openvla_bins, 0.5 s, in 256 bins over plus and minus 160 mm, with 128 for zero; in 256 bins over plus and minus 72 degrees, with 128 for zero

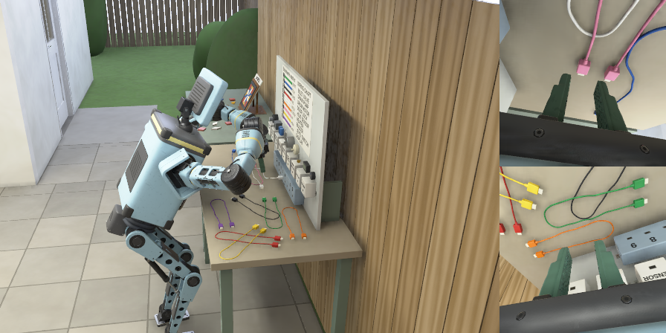R 58 7 2217, 21 89 41, -2 -41 91, 30. L 37 -65 2803, -8 58 81, -99 6 -15, 30. Base. Camera 1160, 0 -91 -41

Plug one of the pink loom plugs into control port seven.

128 128 128 128 128 128 69 123 133 152 128 128 128 70 128 128 128
